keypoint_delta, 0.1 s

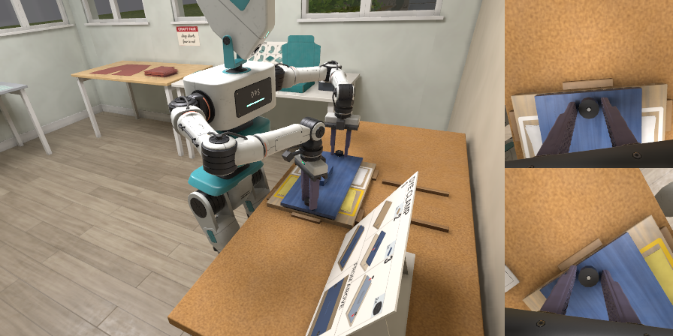R 149 625 837, 0 100 0, -33 0 95, 44. L 327 626 1166, 0 100 0, 91 1 -41, 44. Base. Camera 679, -3 50 86, 100 6 0

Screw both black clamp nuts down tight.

R501500500487500539513500463 L500500500464500517537501484 B500500500
